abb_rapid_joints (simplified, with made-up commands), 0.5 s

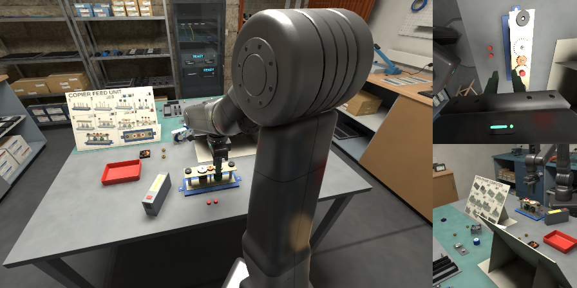R joints -58 20 96 0 64 103, 325 309 144, 0 0 -100, 71 71 0, 28. Torso joints 419. Base. Camera -97 47 625, 67 42 -60, 53 -85 0
MoveAbsJ [-58.4,20.0,96.0,0.3,63.9,103.2], v10, fine, tool0;
g_MoveTo 27.9;
Set_torso [419.2];
Set_base [0.0,0.0,0.0];

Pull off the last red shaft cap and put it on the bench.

MoveAbsJ [-55.2,27.1,90.8,0.2,62.1,100.1], v150, fine, tool0;
Set_base [0.0,0.1,0.0];
